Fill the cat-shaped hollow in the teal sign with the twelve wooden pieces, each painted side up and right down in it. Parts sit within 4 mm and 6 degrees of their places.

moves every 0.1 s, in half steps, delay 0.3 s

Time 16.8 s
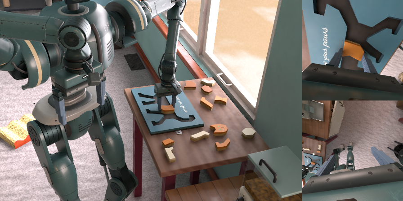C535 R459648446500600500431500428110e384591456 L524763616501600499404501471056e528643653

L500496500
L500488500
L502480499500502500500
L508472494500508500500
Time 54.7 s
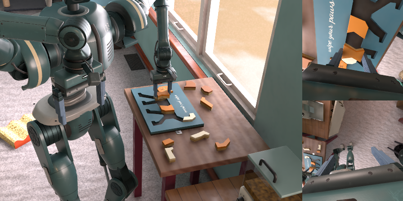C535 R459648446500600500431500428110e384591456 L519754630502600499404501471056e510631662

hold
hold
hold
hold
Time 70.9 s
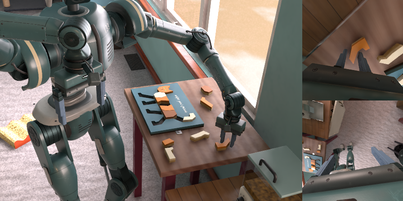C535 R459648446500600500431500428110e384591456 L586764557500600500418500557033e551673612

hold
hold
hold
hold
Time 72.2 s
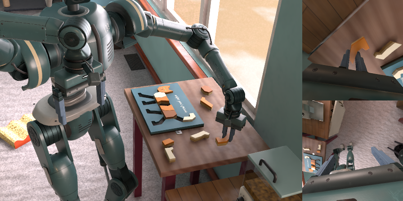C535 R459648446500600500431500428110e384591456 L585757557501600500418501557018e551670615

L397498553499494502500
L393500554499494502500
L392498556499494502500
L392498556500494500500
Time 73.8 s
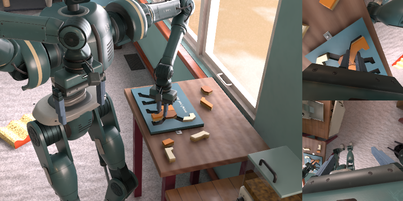C535 R459648446500600500431500428110e384591456 L518755592501600499411502546018e536650646

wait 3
L502502501
L506504500
L504506499
L502508501
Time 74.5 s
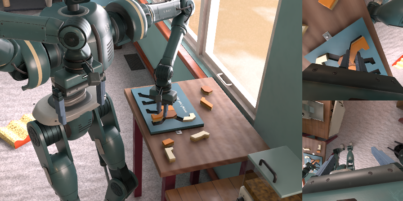C535 R459648446500600500431500428110e384591456 L518756593501600499411502546018e536651646

L500510500
L500510500
L500510500
L500510500
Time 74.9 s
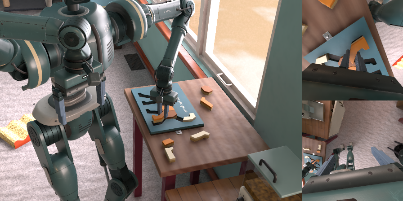C535 R459648446500600500431500428110e384591456 L519757593501600499411502546018e537652646

L500510500
L500510500
L500510500
L500510500
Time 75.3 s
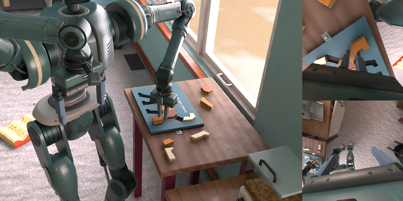C535 R459648446500600500431500428110e384591456 L519760592501600499411502546018e537653645

L500510500
L500510500
L500508500
L500500500
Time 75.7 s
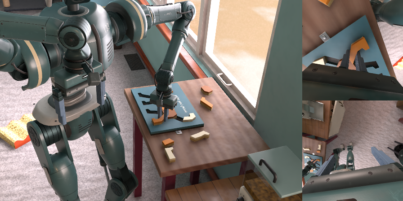C535 R459648446500600500431500428110e384591456 L519762592501600499411502546018e537655644

hold
hold
hold
hold
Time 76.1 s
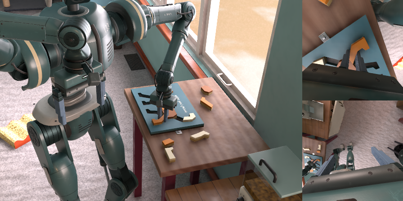C535 R459648446500600500431500428110e384591456 L519762592501600499411502546018e538656644

hold
L500496500
L500492500
L500490500
L500490500
L501490498
L501492498502502501500
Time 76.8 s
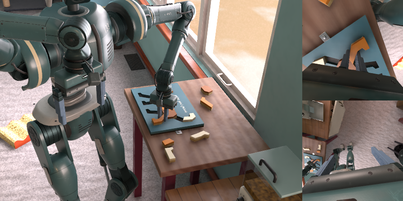C535 R459648446500600500431500428110e384591456 L519761593501600499411502546018e537655644

L500496500
L499498502
hold
hold
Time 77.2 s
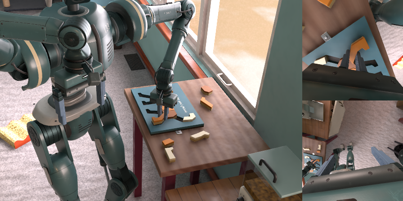C535 R459648446500600500431500428110e384591456 L519759592501600500412501547018e537654645

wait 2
L499500502
L499502502
L499506502
L500508500
L500508500
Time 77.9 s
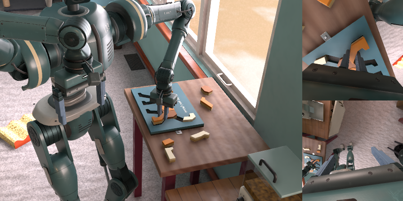C535 R459648446500600500431500428110e384591456 L519759593501600500412501547018e537654645

L498510499498500499500
L498510499
L500508500
L500508500
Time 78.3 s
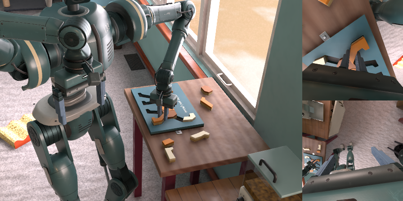C535 R459648446500600500431500428110e384591456 L519761593501600500412501547018e537655644

L500506500
L500500500
hold
hold
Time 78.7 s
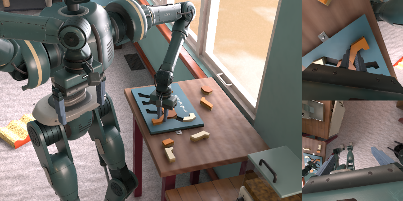C535 R459648446500600500431500428110e384591456 L519762593501600499412502547018e538656644

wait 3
L500500500500500500510
L500500500500500500507
hold
hold
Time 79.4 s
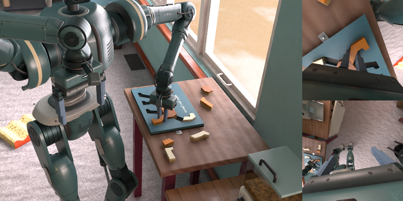C535 R459648446500600500431500428110e384591456 L519762593501600499412502547018e538656644

L500496500
L500488500
L501480496
L503472488500504500500
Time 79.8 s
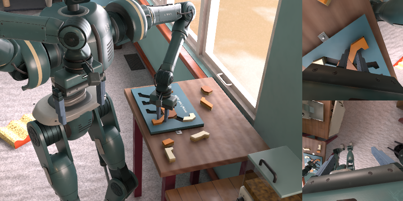C535 R459648446500600500431500428110e384591456 L519762593501600499412502547025e538656644

L506472473500512500516
L508478444502524501500
L513490414502534501500
L517502392499544502500
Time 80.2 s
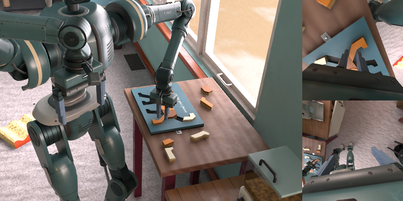C535 R459648446500600500431500428110e384591456 L519758592502600499412502548025e537653645

L518508389499548502500
L515510398500544500500
L511508418500534500500
L506506450500520500500
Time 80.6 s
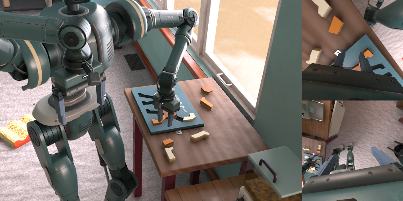C535 R459648446500600500431500428110e384591456 L522756575501600499427501568041e542663637

L505506476500510500500
hold
hold
hold
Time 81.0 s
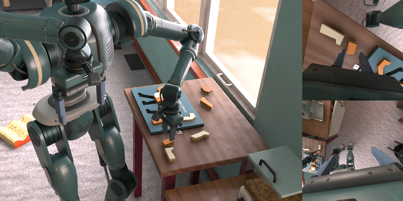C535 R459648446500600500431500428110e384591456 L524757557500600500446500584041e546674624

hold
hold
L500510500
L500522500498498499500
L500526500
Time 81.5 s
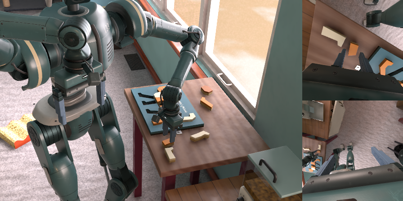C535 R459648446500600500431500428110e384591456 L524758556500600500448500585041e546675623

L500524500
L500520500
L500514500
L500508500
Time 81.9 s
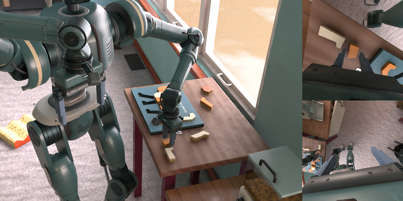C535 R459648446500600500431500428110e384591456 L524762556500600499447501585041e545677622

L500502500
hold
L500498500501500498481
L500500500
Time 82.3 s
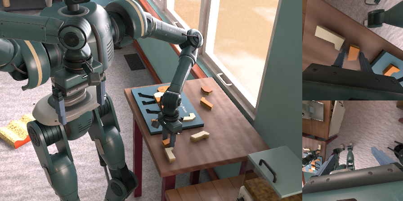C535 R459648446500600500431500428110e384591456 L524765556500600499447501585041e545678621

hold
hold
hold
hold
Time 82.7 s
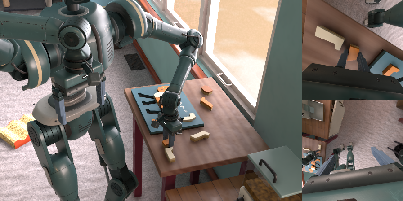C535 R459648446500600500431500428110e384591456 L524765556501600499447501585026e545678621

L500500500499500502495
hold
L500500500500500500500
hold
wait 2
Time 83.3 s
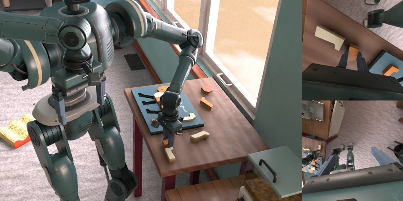C535 R459648446500600500431500428110e384591456 L524765556501600499447501585025e545678621

hold
L501490498e505492497
L501478498e506486500
L502466501
L502458507500504500500
L506456521500516500500
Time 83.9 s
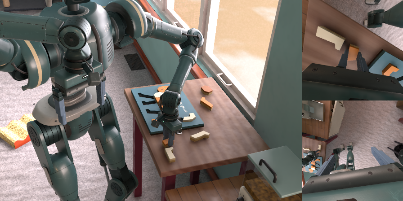C535 R459648446500600500431500428110e384591456 L524763556501600499447501585025e545678621

L512460537500530500500
L521474562500548500500
L527488585500566500500
L531496594500574500500
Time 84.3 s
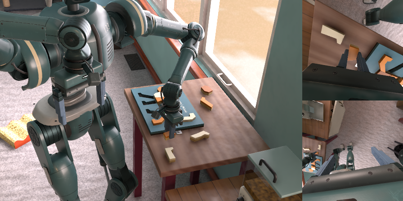C535 R459648446500600500431500428110e384591456 L525754559501600499454502589025e546672625

L532498599500578500500
L532502599502578501500
L529504592502574501500
L522506573500558500500
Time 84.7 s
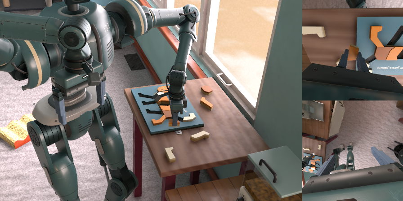C535 R459648446500600500431500428110e384591456 L531752577501600498502502600025e542658638

L516510551500540500500
L509512526501522498500
L504512509
L500510500500502500500
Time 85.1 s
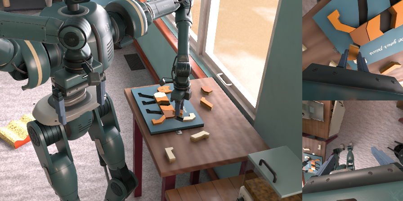C535 R459648446500600500431500428110e384591456 L537753595500600499548501588025e534645648

L501508498
L500504500
hold
hold
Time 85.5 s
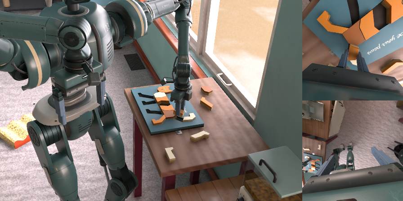C535 R459648446500600500431500428110e384591456 L538755597501600499554501584025e534645648

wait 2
L501500498500502500500
L501500496
L502502494
L502504492500502500500
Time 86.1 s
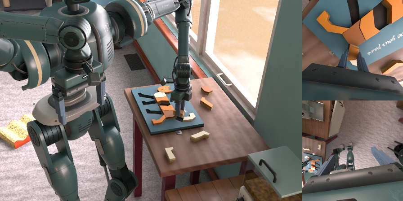C535 R459648446500600500431500428110e384591456 L538756597501600499554501584025e534645648

L502504494
L501506498
L500510500
L500512500
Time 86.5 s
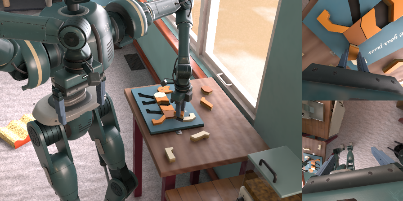C535 R459648446500600500431500428110e384591456 L538756596501600499555501583025e535646648

L500510500
L498510499
L498510499
L499510502
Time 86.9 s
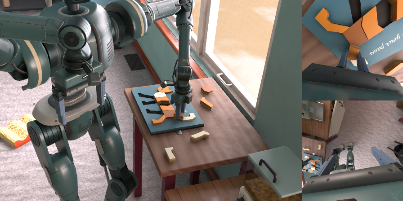C535 R459648446500600500431500428110e384591456 L539758596501600499555501583025e536648647

L499510502
L500510500
L500508500
L500508500
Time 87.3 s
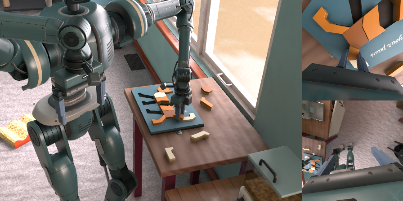C535 R459648446500600500431500428110e384591456 L538760596501600499555501583025e536649646

L500508500
hold
hold
L500502500499500502500
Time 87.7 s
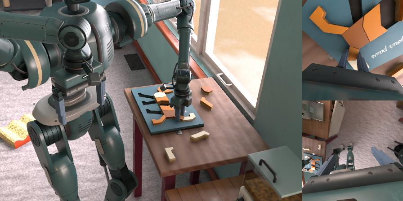C535 R459648446500600500431500428110e384591456 L538762596501600499555501583025e537650645

hold
hold
hold
L500502500500500500510
L500502500500500500507
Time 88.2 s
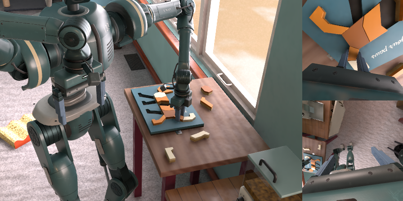C535 R459648446500600500431500428110e384591456 L538762596500600499555501583025e537651645

hold
L503502503
L503498503
L503490503
L503478497500496500500
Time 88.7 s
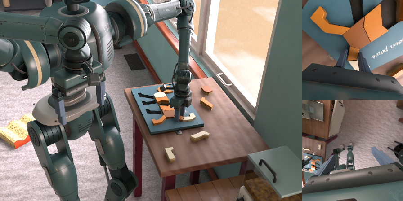C535 R458648446500600500431500428110e384591456 L538762595500600499555501583032e537651645

L504468493500492500500
L514472481500478500505
L527480466500458500500
L537490450500440500500
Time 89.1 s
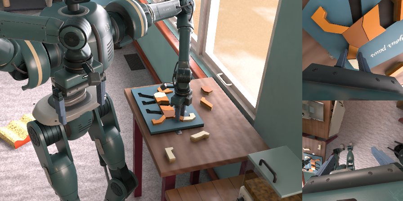C535 R459648446500600500431500428110e384591456 L539760595500600499554501584032e536649646

L547498441502428501500
L550504435502422501500
L551506434500420500500
L547508439501424498500e527536456
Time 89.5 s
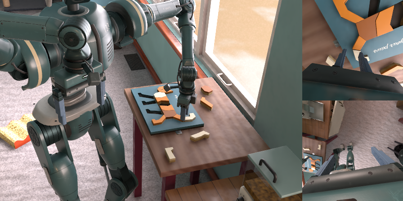C535 R459648446500600500431500428110e384591456 L544755588500600499527501596037e538650645

L541510445502432499500
L531508457500448500500
L517508476500470500500
L509504490501488498500
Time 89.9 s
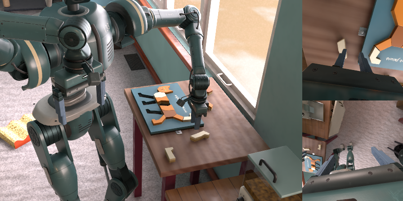C535 R459648446500600500431500428110e384591456 L554756575500600500470500595037e543659636

hold
L500500500
hold
hold
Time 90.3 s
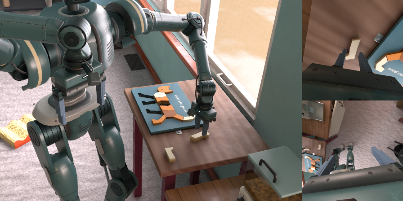C535 R459648446500600500431500428110e384591456 L559758568500600500446500584037e546663630

hold
L499512502499498502500
L499522502498498501500
L502526501
L502524501
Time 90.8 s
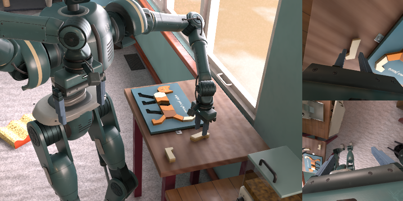C535 R459648446500600500431500428110e384591456 L559758568500600500446500584037e546663631

L500518500
L498512499
L500508500
hold
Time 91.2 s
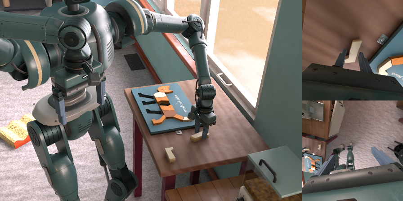C535 R459648446500600500431500428110e384591456 L559763568500600499445500584037e546666629

hold
L500498500500498500481
hold
L500500500500500500500
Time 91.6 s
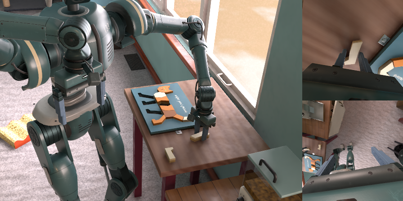C535 R459648446500600500431500428110e384591456 L559765568500600499445501584037e546667629

hold
hold
hold
L500500500500500500495
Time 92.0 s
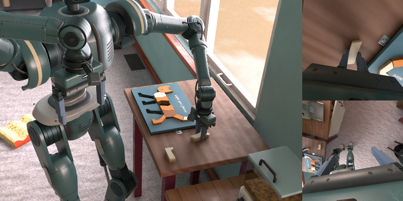C535 R459648446500600500431500428110e384591456 L559765568500600499445501583023e546667629

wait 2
L500490500
L500480500
L500466500
L498458501500496500500
L489456509500484500500
L478460517500468500500
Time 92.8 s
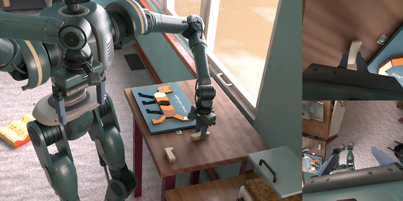C535 R459648446500600500431500428110e384591456 L559762568500600499445501583023e546665630

L465474527500448500500
L453488538500430500500
L445498544500420500500
L443500546500416500500
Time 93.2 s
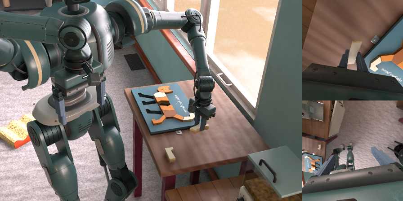C535 R459648446500600500431500428110e384591456 L556753570500600499435501576023e544660634

L441500545500414500500
L443500544500416500500
L443500546500414500500
L442498548500414500500
